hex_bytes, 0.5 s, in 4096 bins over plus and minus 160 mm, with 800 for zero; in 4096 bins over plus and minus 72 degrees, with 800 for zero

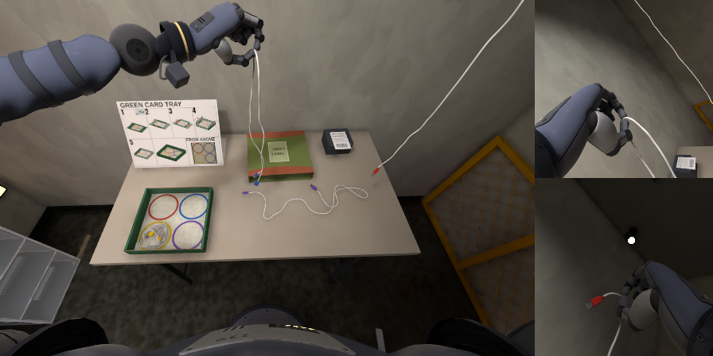R 429 -361 470, 18 3 98, 1 -100 3, 0, tips 17 40 107, 19 53 108, 7 45 65, -10 42 57, -21 41 52. L -19 213 474, 65 64 41, -54 77 -34, 0, tips 18 -37 107, 19 -51 108, 7 -45 64, -10 -42 57, -22 -41 52. Base. Head 0 54. Camera 1628, 0 81 58, 100 0 0

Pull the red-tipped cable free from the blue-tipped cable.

800800800800800800FFF800800800800800800800800800800800800800800800800800800800800800FFF800800800800800800800800800800800800800800800800800800800800
